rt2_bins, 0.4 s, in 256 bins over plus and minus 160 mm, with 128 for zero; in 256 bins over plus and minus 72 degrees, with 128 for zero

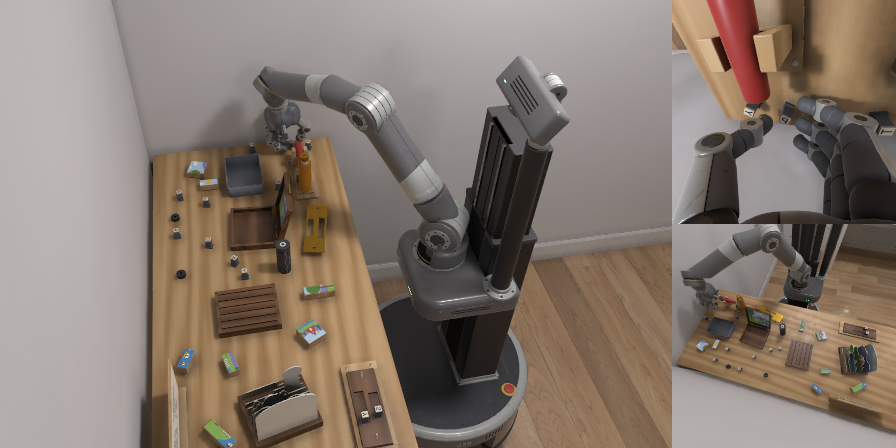R 406 -523 46, -21 -27 -94, 97 -14 -18, 30, tips 0 -27 175, 30 26 178, 0 26 178, -30 26 178. Base. Camera 613 1255 1433, -14 -69 -71, -98 19 1

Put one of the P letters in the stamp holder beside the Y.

0 128 128 117 128 128 128 224 128 130 128 128 127 128 128 126 128 128 127 128 128 128 128
